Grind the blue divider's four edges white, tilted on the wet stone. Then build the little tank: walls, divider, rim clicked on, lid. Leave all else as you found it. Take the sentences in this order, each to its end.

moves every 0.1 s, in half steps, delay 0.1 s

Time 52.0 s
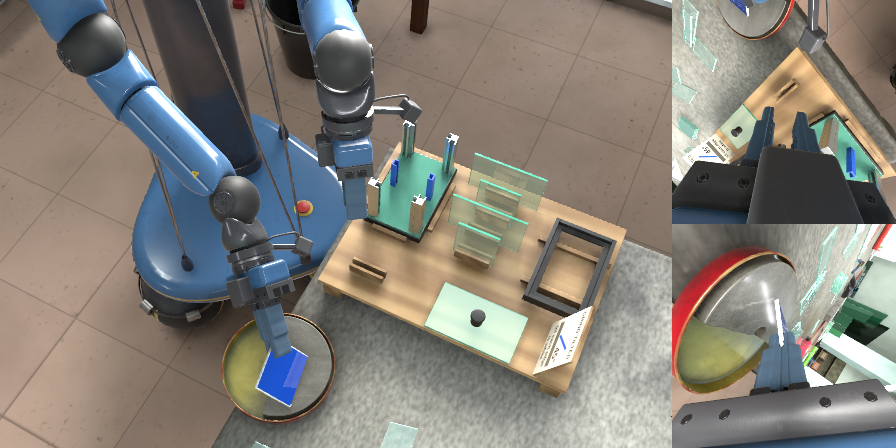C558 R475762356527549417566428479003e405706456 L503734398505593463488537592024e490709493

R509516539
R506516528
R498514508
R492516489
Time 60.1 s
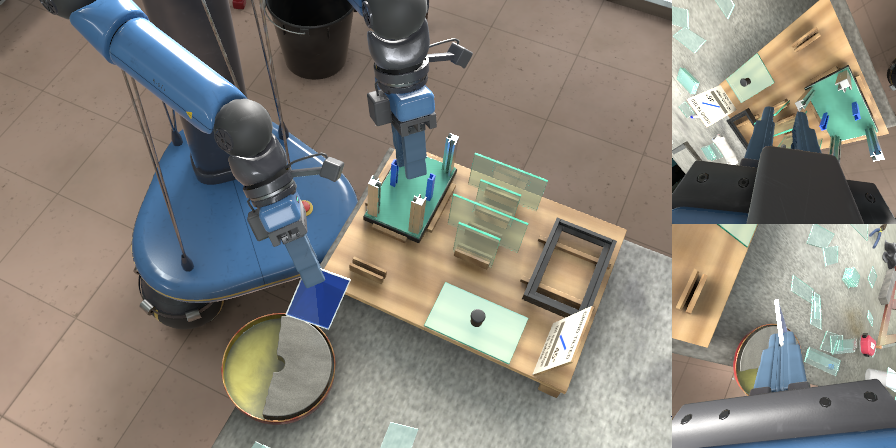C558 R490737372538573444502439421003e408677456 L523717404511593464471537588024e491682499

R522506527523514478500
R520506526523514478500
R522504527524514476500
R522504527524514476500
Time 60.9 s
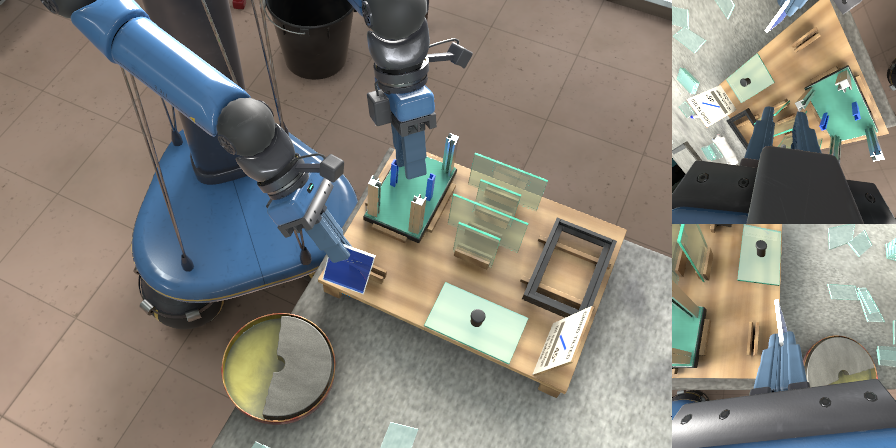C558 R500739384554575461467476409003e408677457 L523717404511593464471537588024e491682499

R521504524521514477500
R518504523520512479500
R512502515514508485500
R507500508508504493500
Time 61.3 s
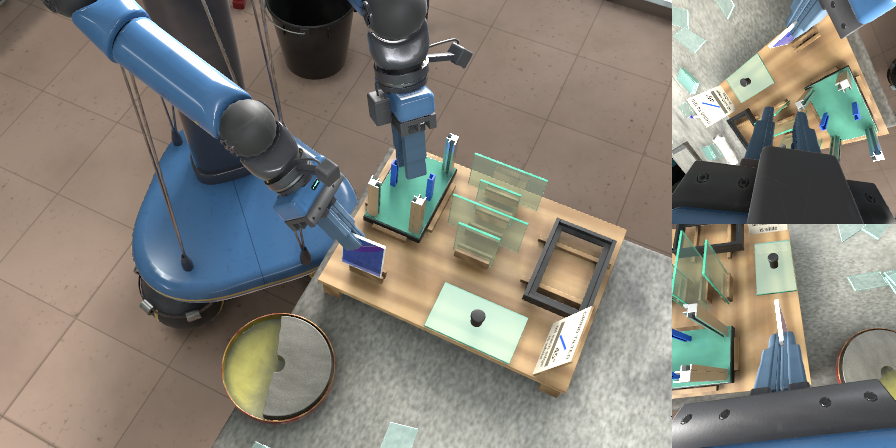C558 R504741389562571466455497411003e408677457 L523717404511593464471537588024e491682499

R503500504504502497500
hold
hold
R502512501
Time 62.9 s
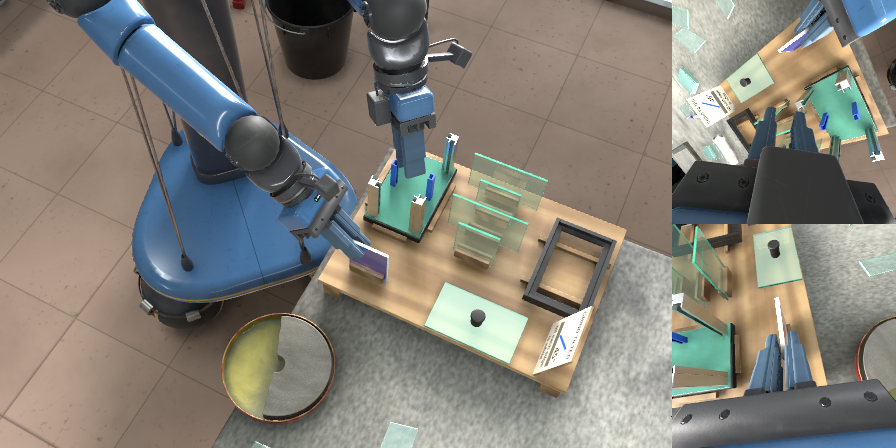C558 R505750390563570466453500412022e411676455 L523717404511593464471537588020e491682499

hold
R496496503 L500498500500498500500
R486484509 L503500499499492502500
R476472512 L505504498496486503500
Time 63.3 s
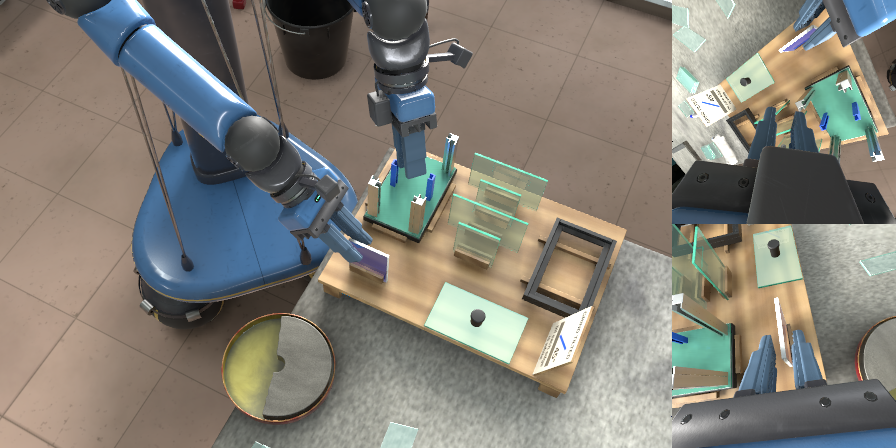C558 R504748390563570466453500412022e409677456 L523717404512593464468537587020e491682498

R457464514501500503500 L508506497495476504500
R441462510501502507500 L511508497495470506500
R422472494503504513500 L513508493494466508500
R407482479503506520500 L513510493494466508500
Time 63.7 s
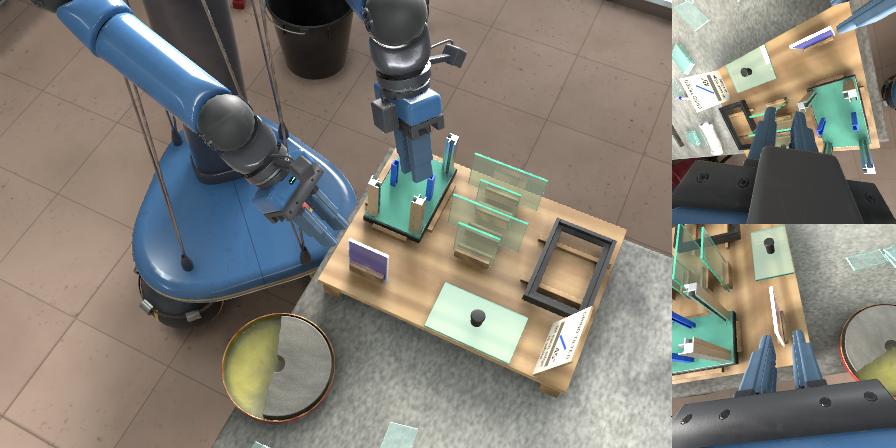C558 R489740391557575466451498413022e399680464 L526720403516592464446539575020e491682498

R400488471503508524500 L513510493492466507500
R400488471503508524500 L514510494492466507500
R400488471504506522500 L513510496494466508500
R398488470503506524500 L513510496494466508500
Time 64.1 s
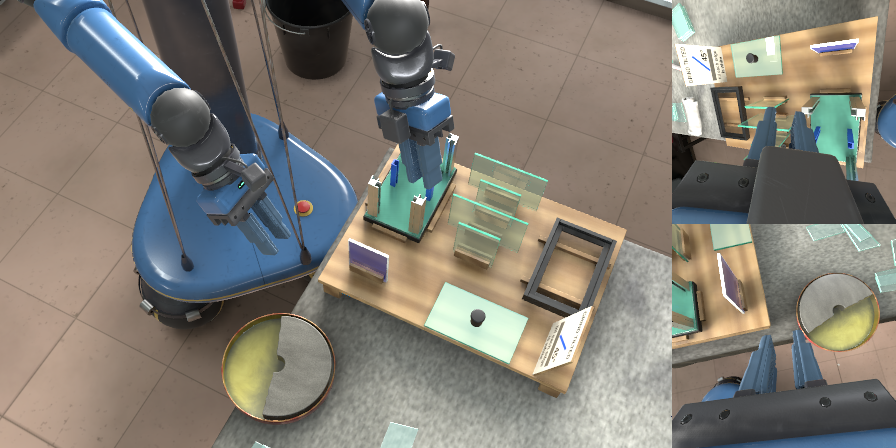C558 R469738385543583466448492415022e393681467 L528722401519591463429539558020e492681498

R397488472503508524500 L513510496494466508500
R399488473503508524500 L513510496494466508500
R404488473503508524500 L513510496494464508500
R412488475504506522500 L513510496494464508500
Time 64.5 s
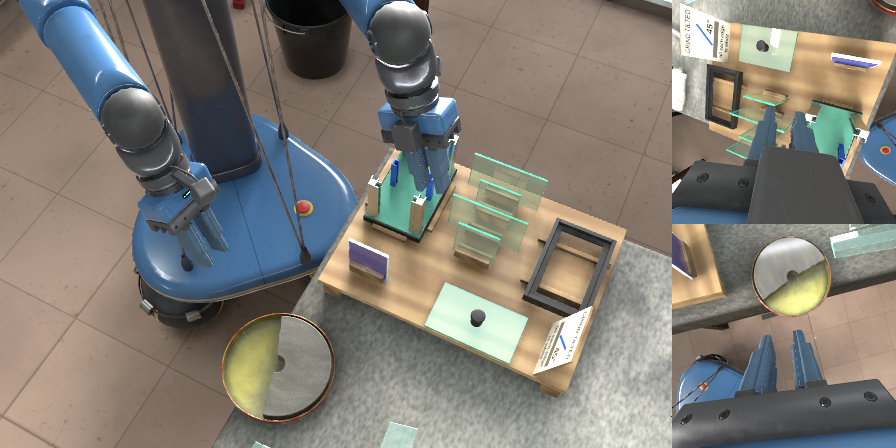C558 R447735380526590466445485418022e390682468 L531724400523591465413536535020e492681496

R435492482503504515500 L512510495492466507500
R461496489502504510500 L512510495492466507500
R480498494 L513510496494466508500
L513508496494466508500
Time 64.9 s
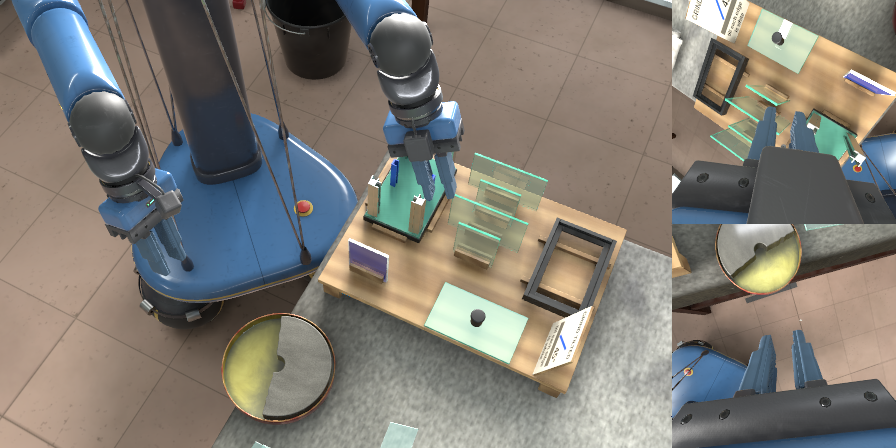C558 R437734377518593467445482419022e390682467 L534726399527590466406532509020e493681494

L513510496494466508500
L513510496494466508500
L513510496494466508500
L512510495494466508500
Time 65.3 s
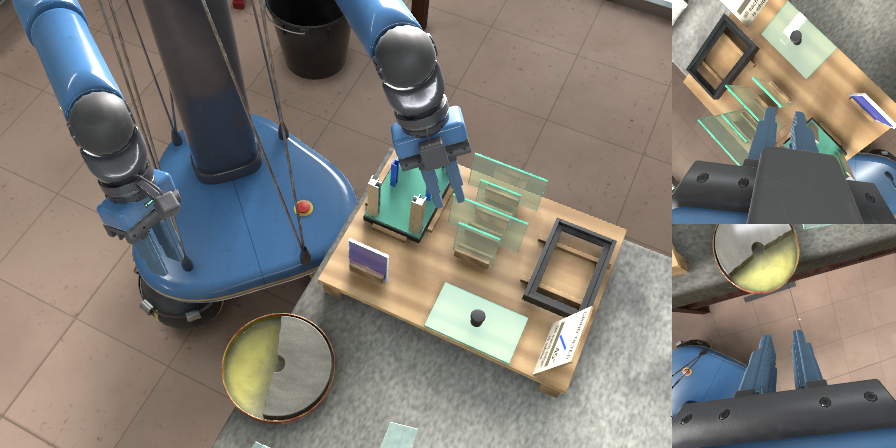C558 R437734377518593467445482419022e390682467 L537729398530590470405526482020e494680491

L513510497494466508500
L513510497492466507500
L512510495492466507500
L511510497494466508500
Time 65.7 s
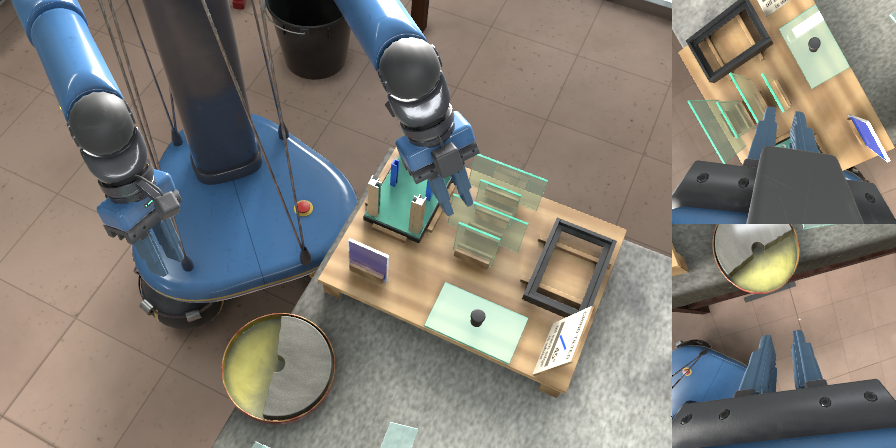C558 R437734377518593467445482419022e390682467 L540731397532591473412518456020e495680488

L513510497494466508500
L513510496494466508500
L513510496494466508500
L511510497494466508500
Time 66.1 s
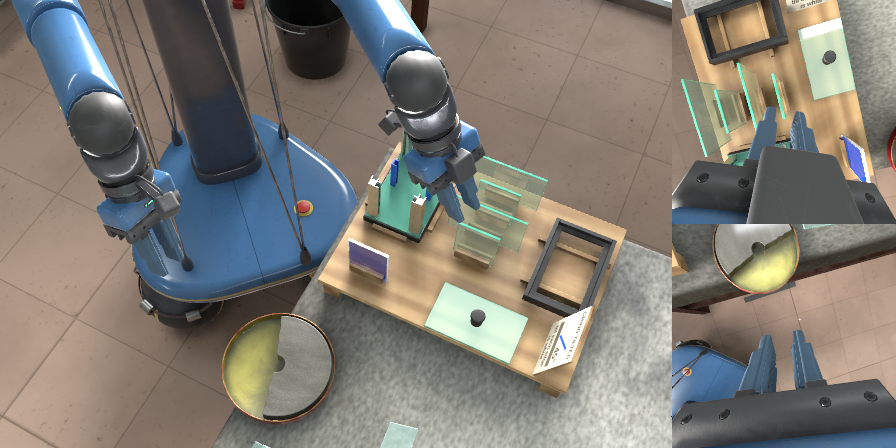C558 R437734377518593467445482419022e390682467 L543734396533591477426511434020e496679485

L511510497494466508500
L513510497494466508500
L513514496494468508500
L514522494494470508500
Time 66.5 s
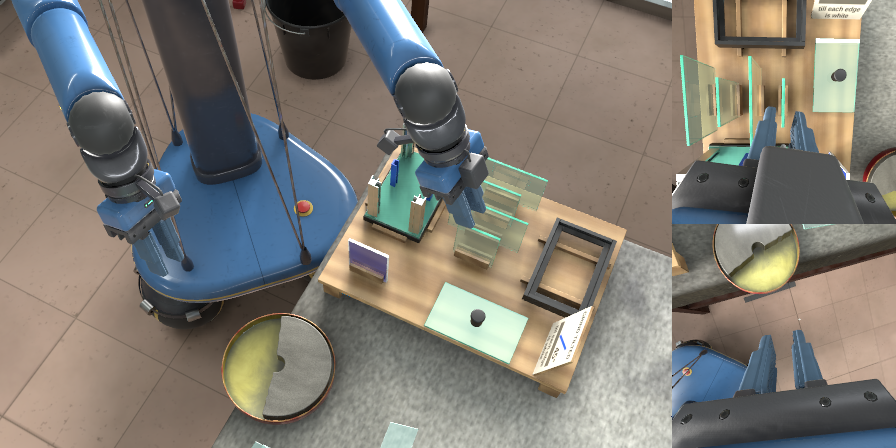C558 R437734377518593467445482419022e390682467 L546737395533593482445503417020e498677481

L515532492495480504500
L516540490497490501500
L514538494
L512528495
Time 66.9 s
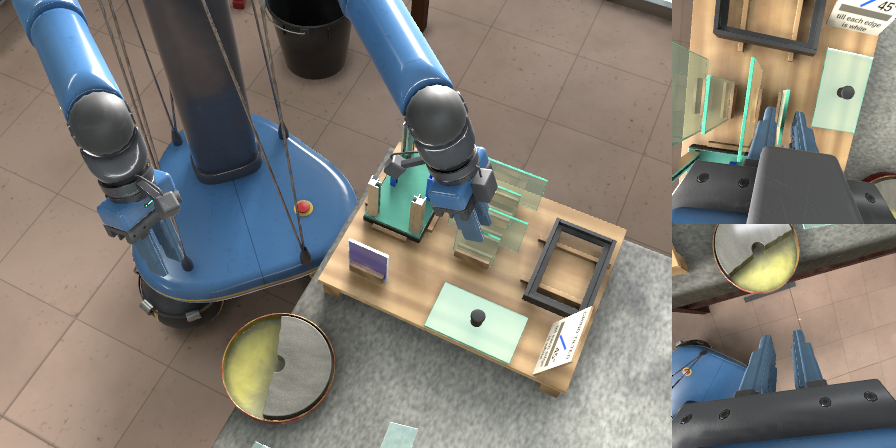C558 R437734377518593467445482419022e390682467 L549745393533593483454500411020e501675477

L505516498
hold
hold
hold
hold
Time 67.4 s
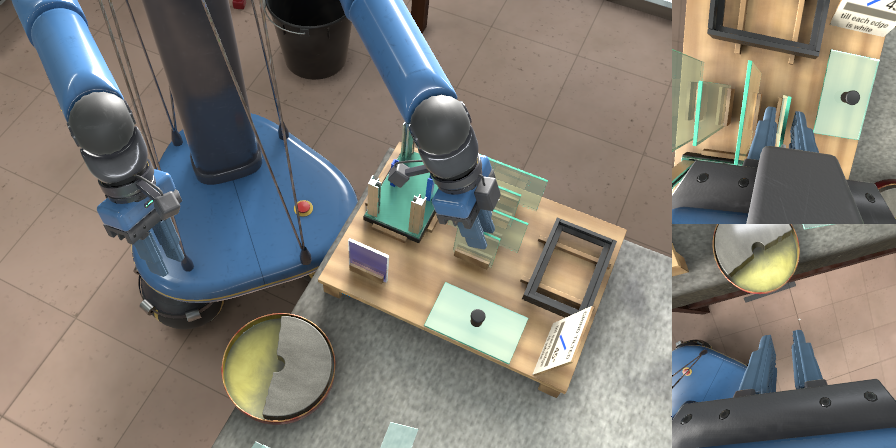C558 R437734377518593467445482419022e390682467 L550747393533593483454500411020e501675476

L500500500500500500480
hold
hold
hold
L500498500
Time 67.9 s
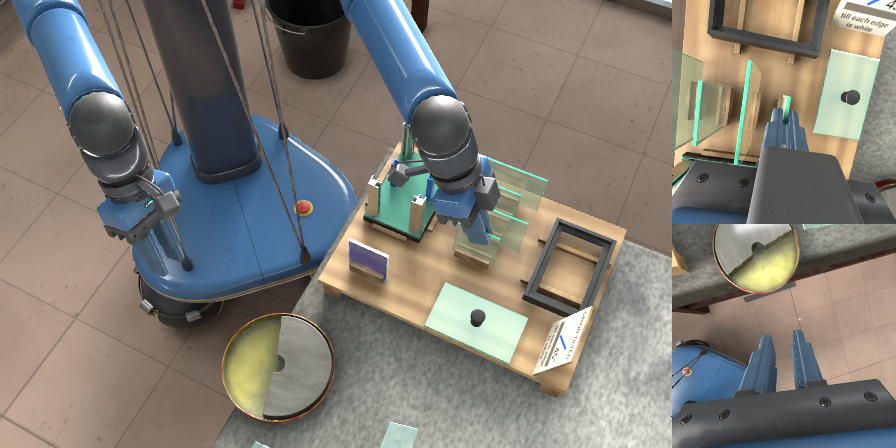C558 R437734377518593467445482419022e390682467 L550747393533593483454500411003e501675476

hold
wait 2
L500480500
L497458501
L491434504501500503500
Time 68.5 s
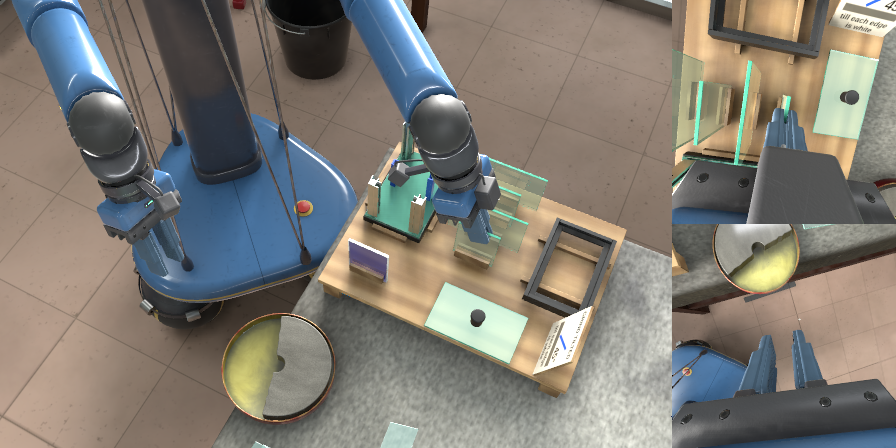C558 R437734377518593467445482419022e390682467 L550744393533593483454500411003e501675477

L484416510503500504500
L476404512503500504500
L467404517502500505500
L445420528504500506500
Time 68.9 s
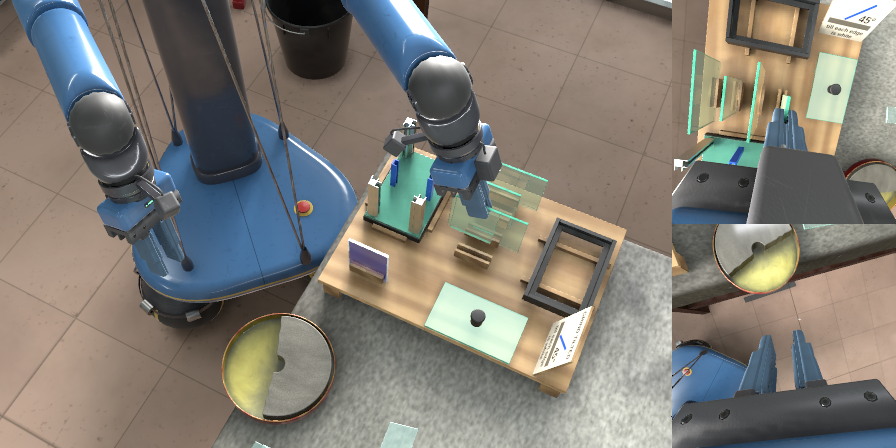C558 R437734377518593467445482419022e390682467 L545725395531594483454500411003e499677480

L424442538505500507500
L413466543505500507500
L412484545505500507500
L430494536504500506500
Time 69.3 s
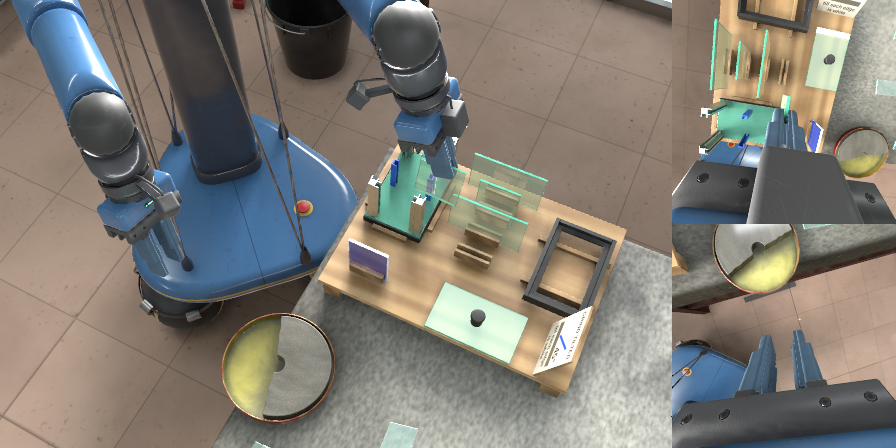C558 R437734377518593467445482419022e390682467 L529714403526596486453500412003e493679487

L455498522
L479502510
hold
L500500500
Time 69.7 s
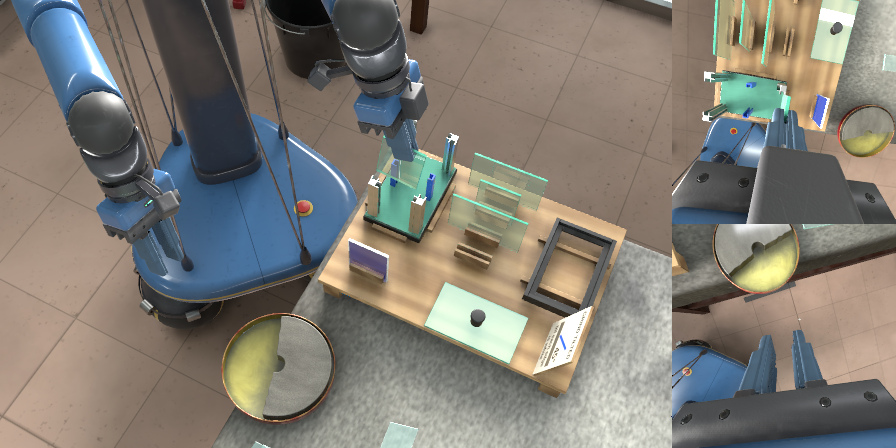C558 R437734377518593467445482419022e390682467 L521713407524596487453500412003e492680490

hold
L499502502
L499514502502498501500
L499528502
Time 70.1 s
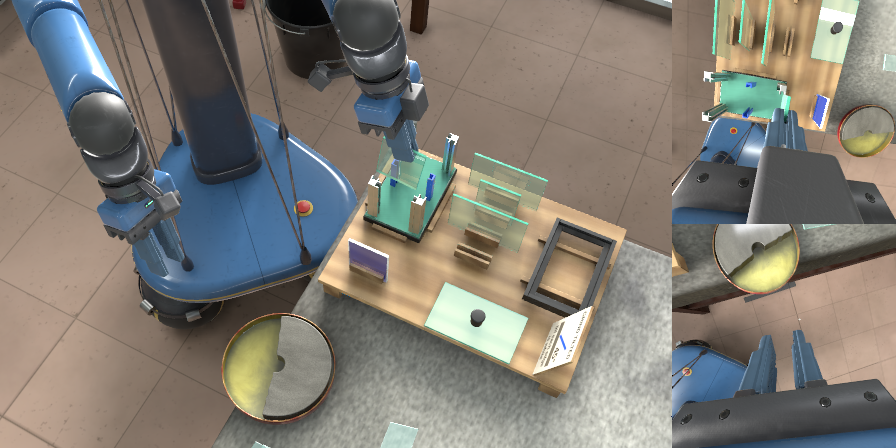C558 R437734377518593467445482419022e390682467 L521714407524596488454500411003e492680490

L500528500499500502500
L499522502
L499516502
L500512500
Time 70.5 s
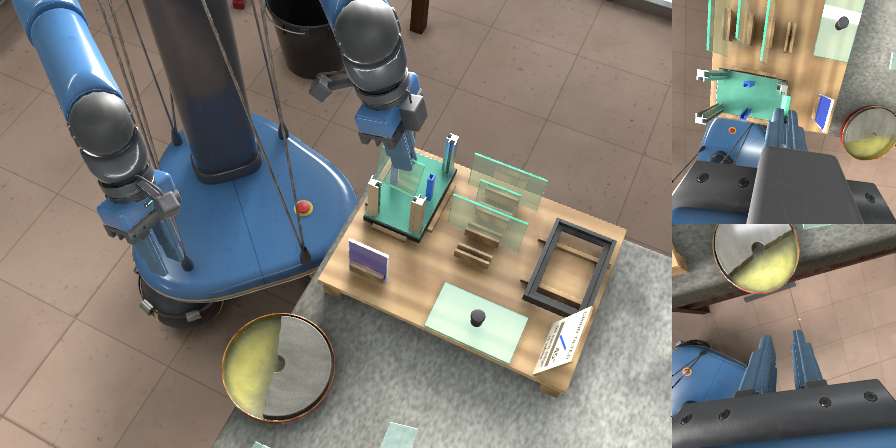C558 R437734377518593467445482419022e390682467 L521720408523597488454500411003e491680491

L503508499
L505506498
L503508499499500497500
L497510501498500495500
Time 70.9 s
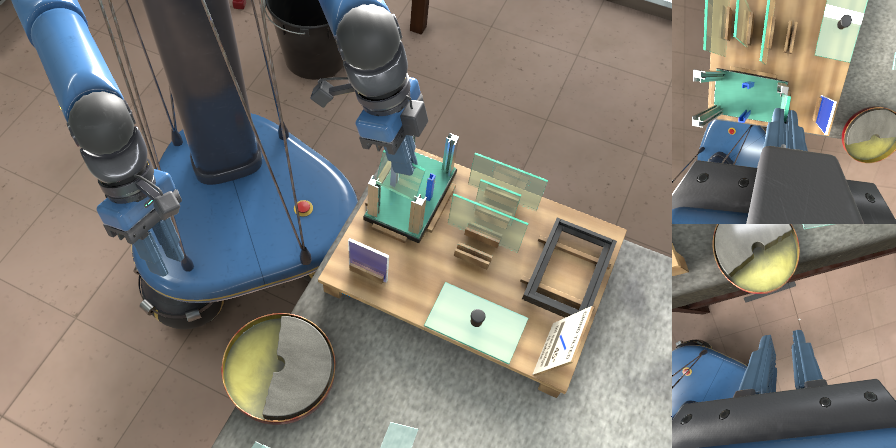C558 R437734377518593467445482419022e390682467 L521722407523597488454500411003e491680492

L494512504495500493500
L493514505494500490500
L494522504494500490500
L494530504496500491500
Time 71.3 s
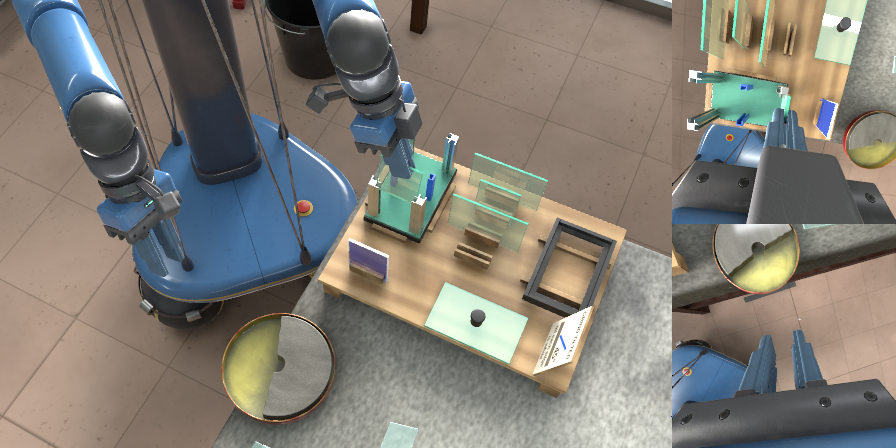C558 R437734377518593467445482419022e390682467 L520725408529594484454499411003e490681496

L495540502
L497548501
L500550500
L500546500
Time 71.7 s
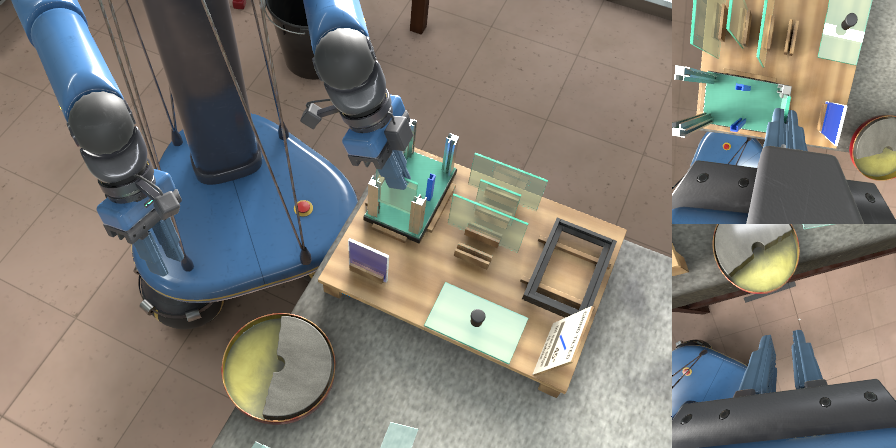C558 R437734377518593467445482419022e390682467 L520736408532593483454500411003e489681497

L497534501
L497524501
L499516502
L500510500500500500500
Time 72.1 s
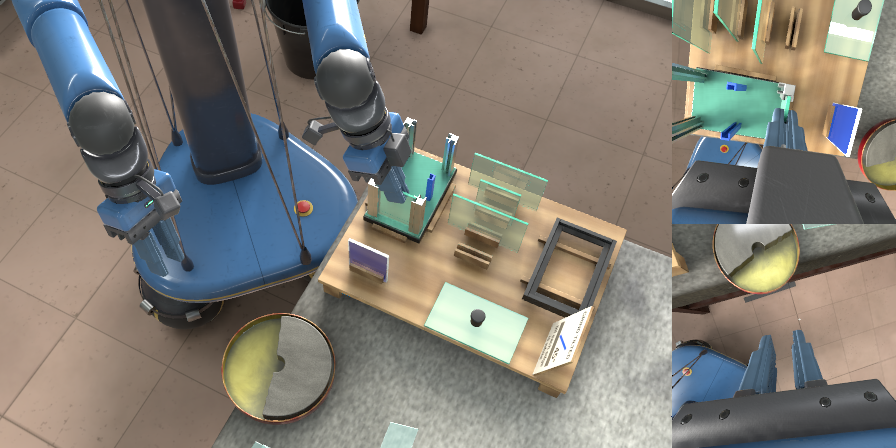C558 R437734377518593467445482419022e390682467 L519743408532593483454500411003e489681497

hold
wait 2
L500502500500500500517
hold
hold
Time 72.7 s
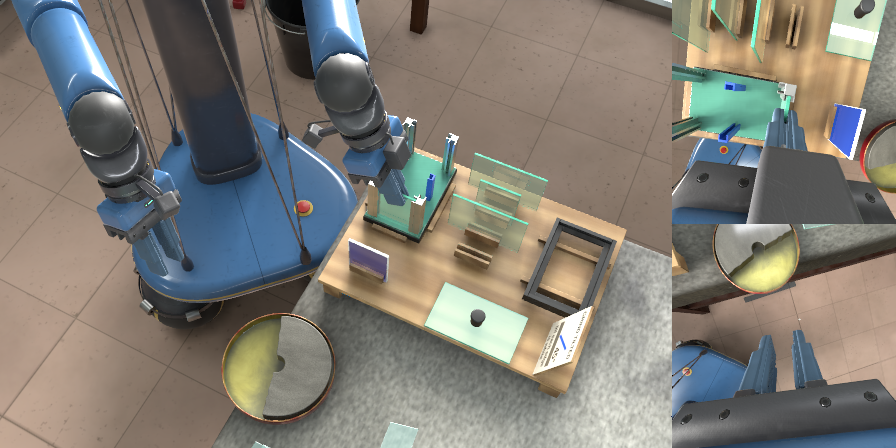C558 R437734377518593467445482419022e390682467 L519743408533593483454500411003e489681497

hold
hold
hold
L496488503
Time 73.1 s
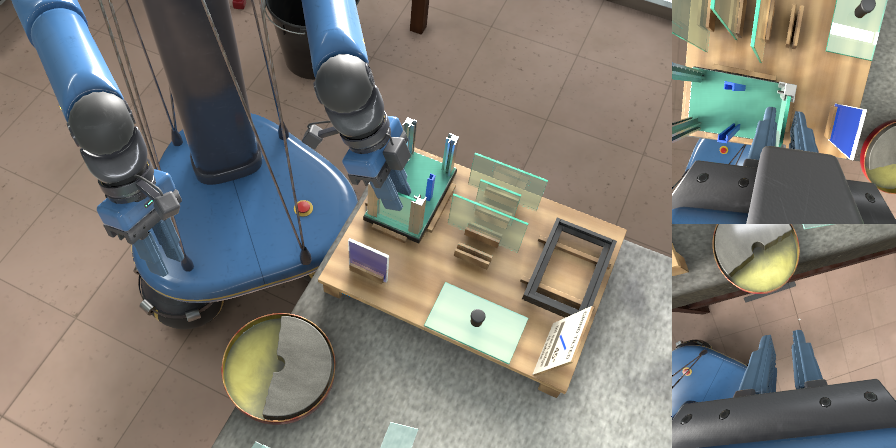C558 R437734377518593467445482419022e390682467 L519743408533593483454500411020e489681497

L488468505
L502456510
L537452512501500503500
L570462513
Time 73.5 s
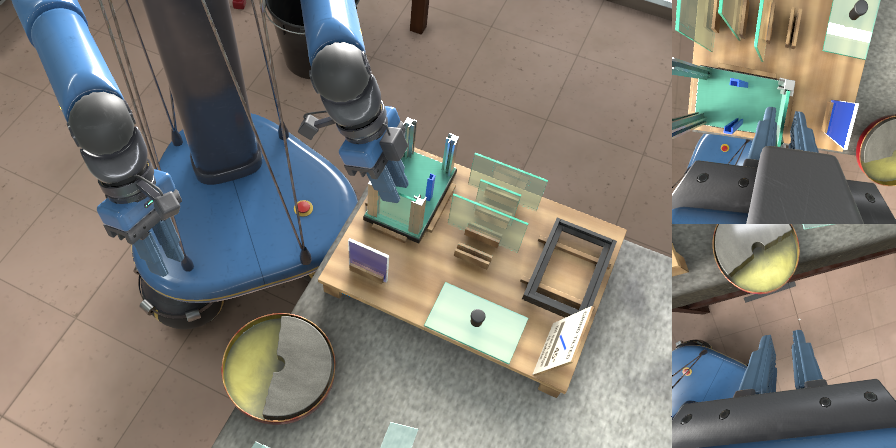C558 R437734377518593467445482419022e390682467 L520736410533593483454500411020e490682499

L593480512
L605498511502500501500
L607510510502500501500
L596520509501500503500
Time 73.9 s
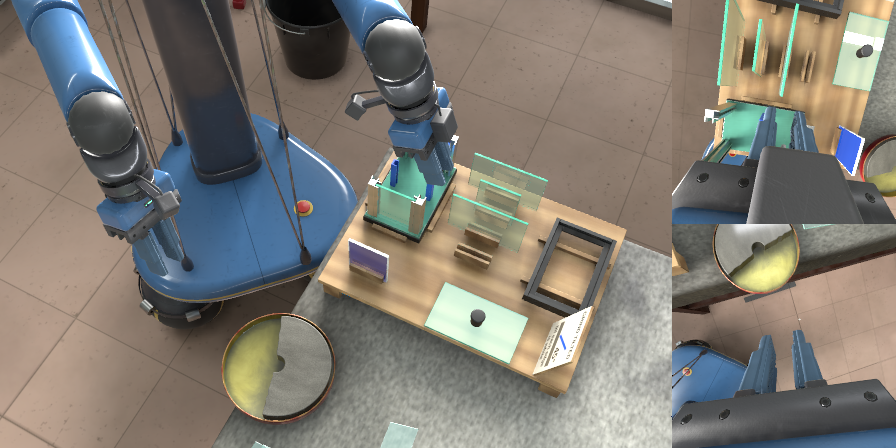C558 R437734377518593467445482419022e390682467 L541733412531594484454499411020e494681495

L584530507
L563538503
L539544498
L521542495
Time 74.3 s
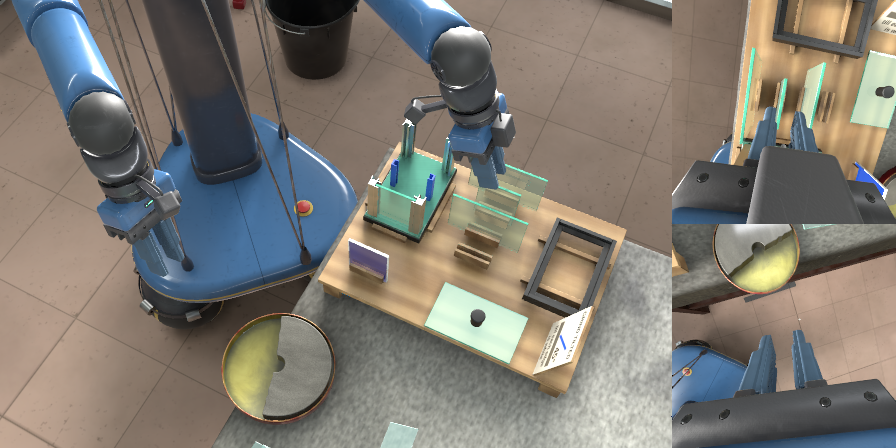C558 R437734377518593467445482419022e390682467 L557740413529594484454499411020e499680491

L512534495
L506522496
hold
L500502500
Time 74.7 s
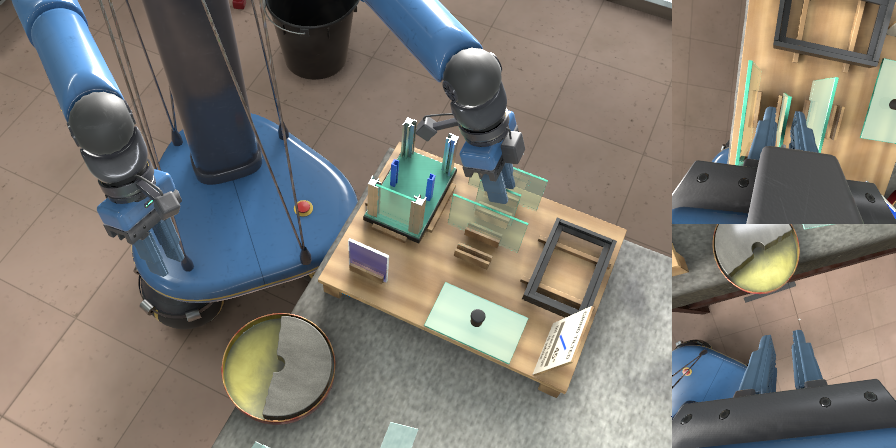C558 R437734377518593467445482419022e390682467 L560747412530594484454499411020e500679489

hold
hold
L500498500502500501480
hold
hold
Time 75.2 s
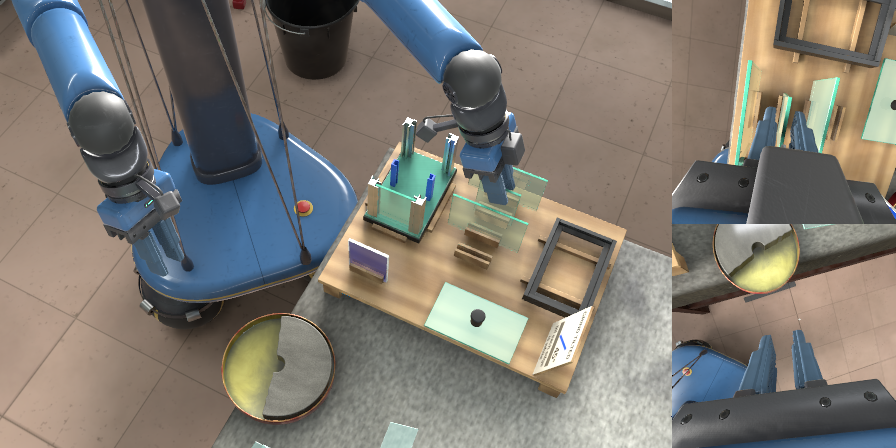C558 R437734377518593467445482419022e390682467 L560747412529594485454500411020e501679488

L497500501
hold
hold
hold
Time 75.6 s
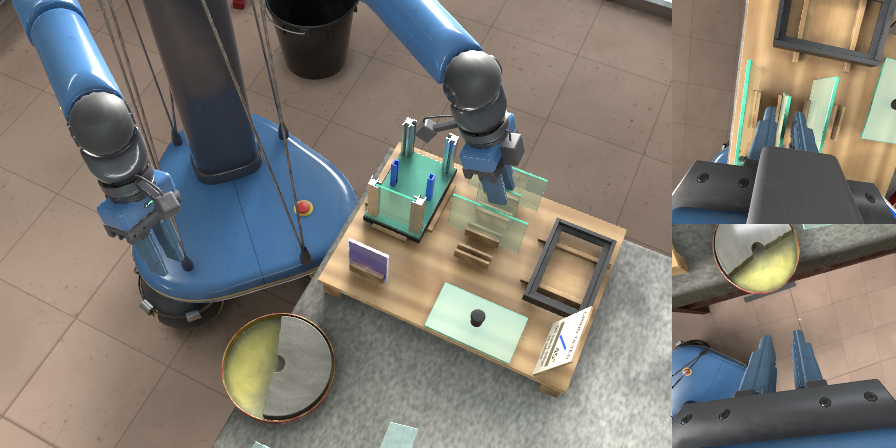C558 R437734377518593467445482419022e390682467 L559747412529594485454500411010e500679488

hold
hold
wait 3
L502484501
L500464500
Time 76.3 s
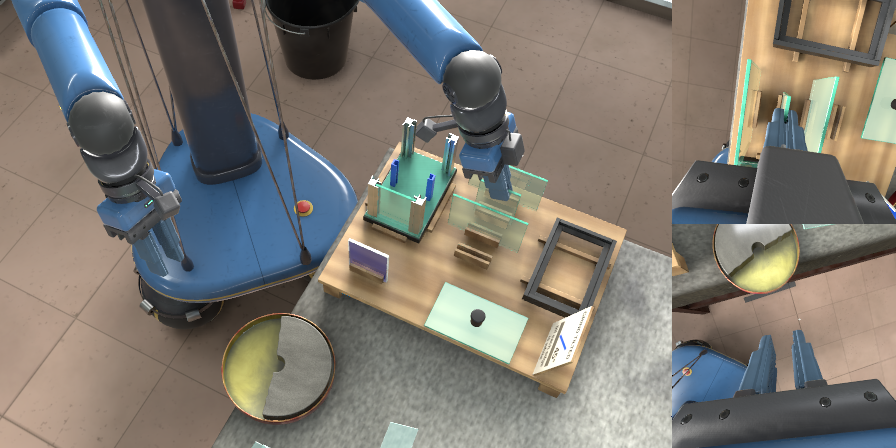C558 R437734377518593467445482419022e390682467 L559747412529594485454500411003e500679489

L495446504
L490432511501500503500
L486418515
L482412518503500504500
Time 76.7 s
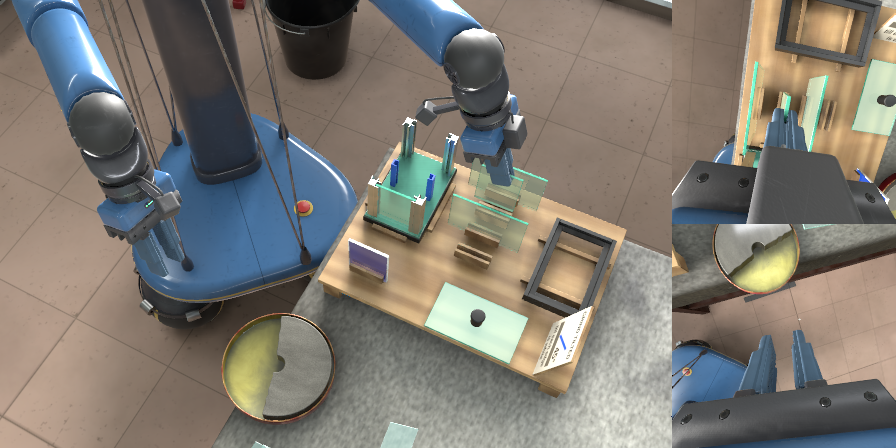C558 R437734377518593467445482419022e390682467 L558733414528595485454499411003e499680491

L472418528504500505500
L462428539504500505500
L448450552504500506500
L438472563504500506500
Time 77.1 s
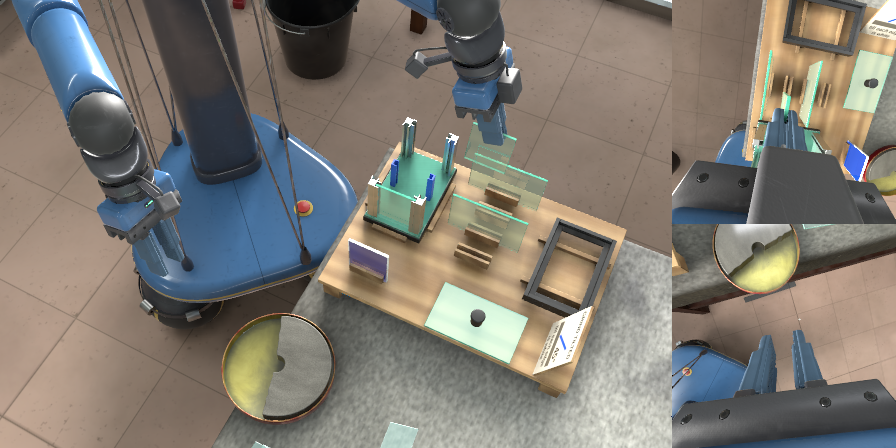C558 R437734377518593467445482419022e390682467 L551717421526596487454500411003e495681496

L438486565504500506500
L441492562504500506500
L457496545
L474500525
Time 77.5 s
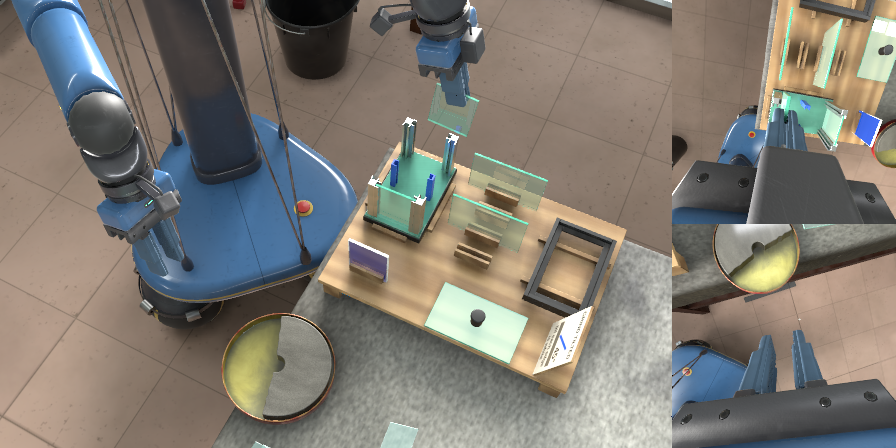C558 R437734377518593467445482419022e390682467 L537713435521597489454500411003e488682508

L487500511502500501500
hold
hold
hold
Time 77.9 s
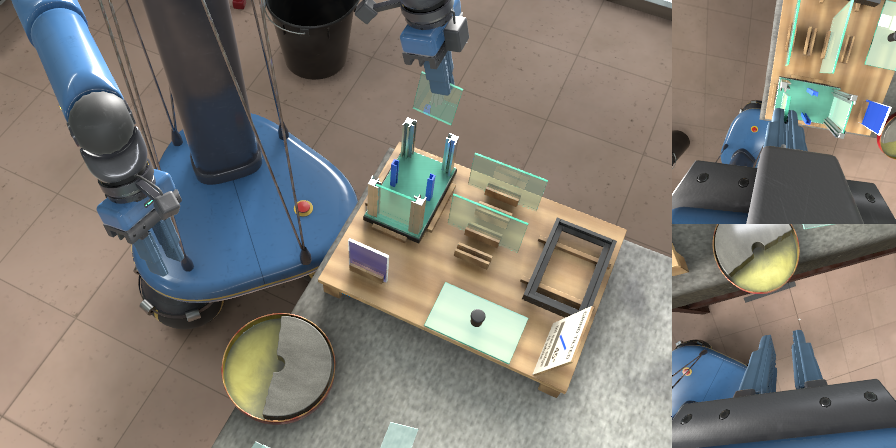C558 R437734377518593467445482419022e390682467 L536713436521597489454500411003e487682510

L502516501501500503500
L504530502
L502530501
L500522500
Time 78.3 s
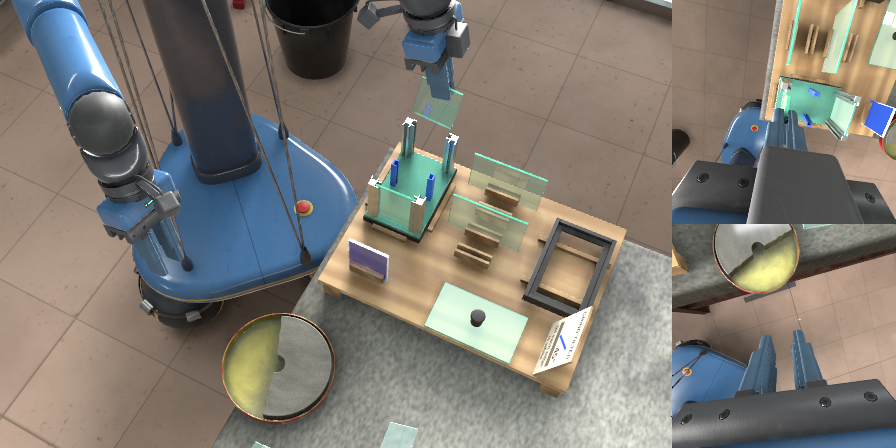C558 R437734377518593467445482419022e390682467 L536718437520597490454500411003e487682510

L499516502
L499514502
L501508498
L504504497498502499500
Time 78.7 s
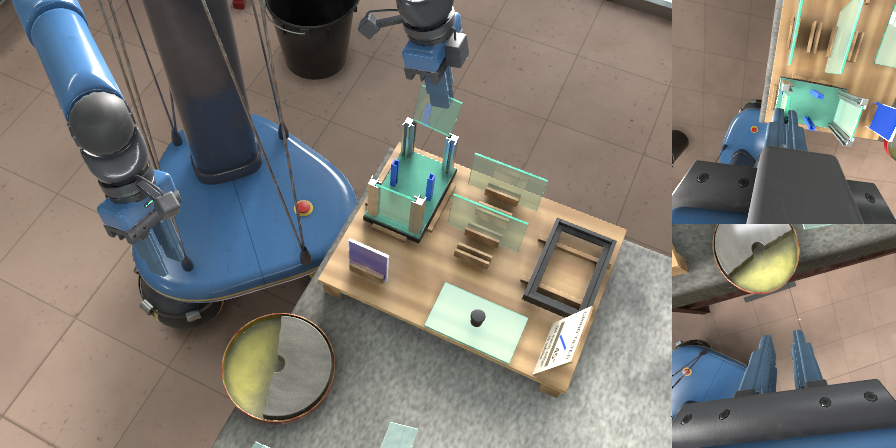C558 R437734377518593467445482419022e390682467 L536722437520597490454500411003e487682511

L503506499
L499510502497500496500
L495514502497500492500
L492516503495500488500
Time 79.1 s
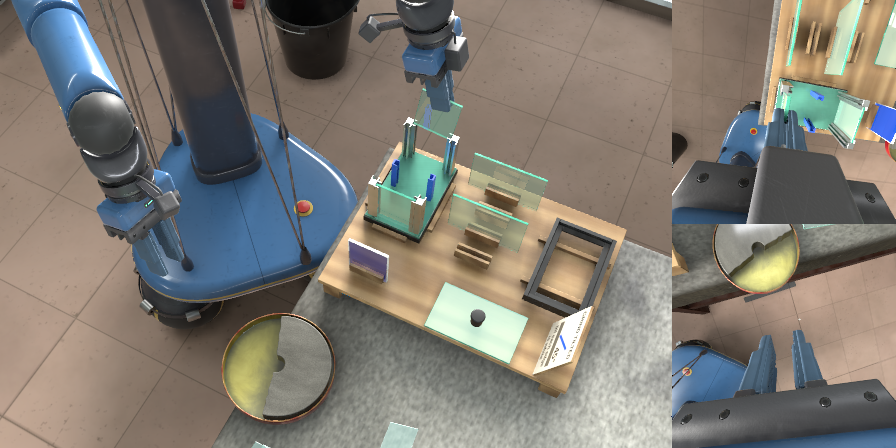C558 R437734377518593467445482419022e390682467 L536723437522597488453500412003e486682513

L493522505494500490500
L494530504496500491500
L496540503496500494500
L497548501
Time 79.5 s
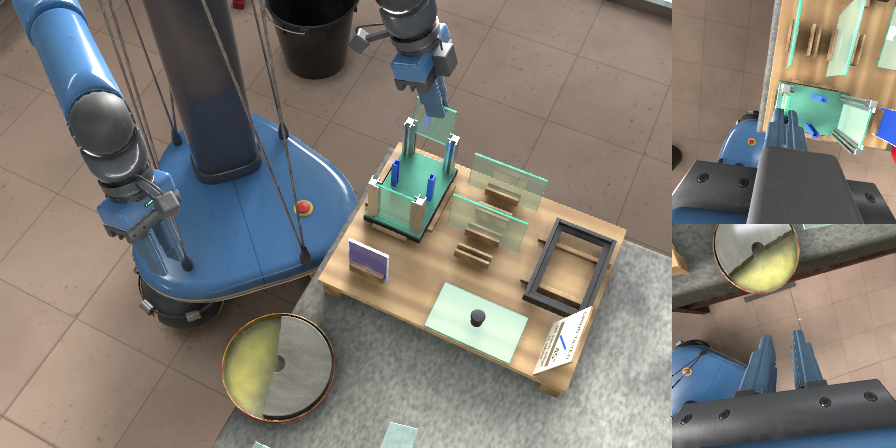C558 R437734377518593467445482419022e390682467 L535729437529594485453500412003e483682518

L499550502
L500546500
L500534500
L500524500
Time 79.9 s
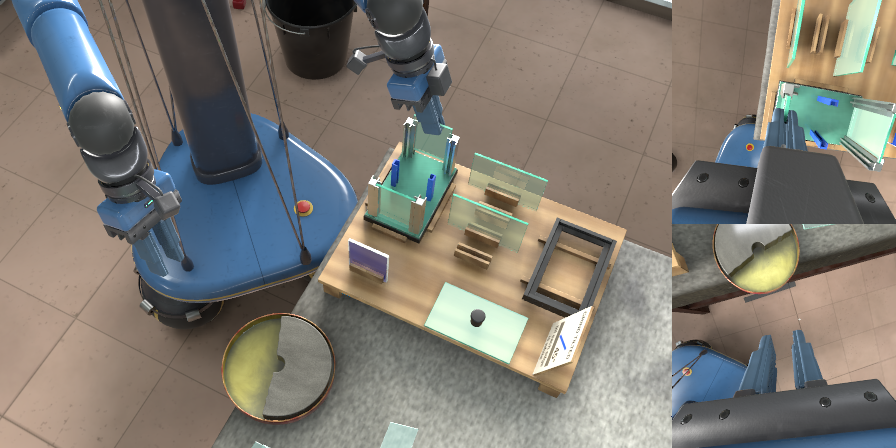C558 R437734377518593467445482419022e390682467 L535740437529594484453500412003e483682519

L500516500
L500508500
L499504502
hold
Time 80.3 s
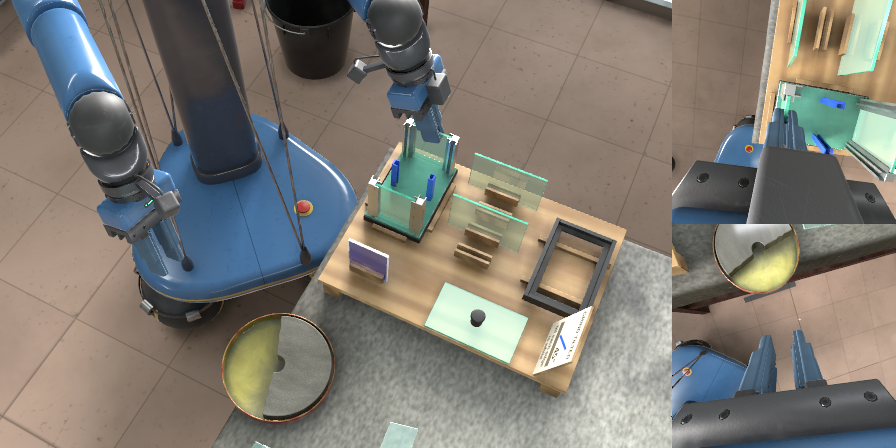C558 R437734377518593467445482419022e390682467 L535743437529594484453500412003e483682518

hold
L500500500
hold
hold
hold
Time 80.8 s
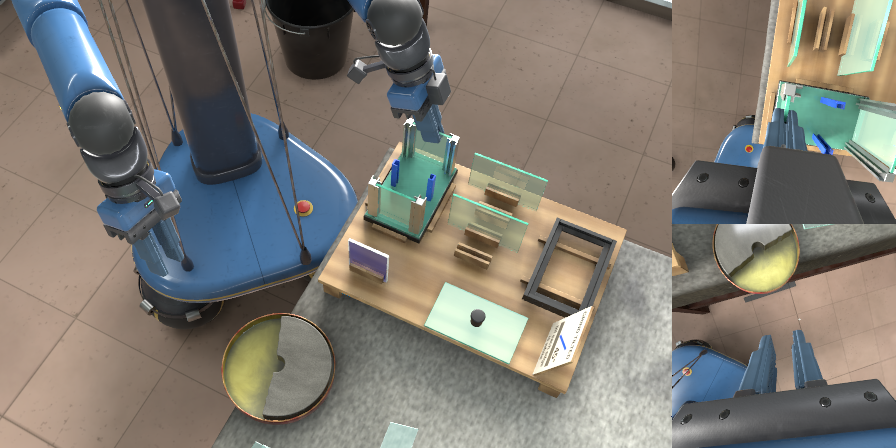C558 R437734377518593467445482419022e390682467 L535743437529594484453500412003e483682519

hold
hold
hold
hold
L500500500500500500517
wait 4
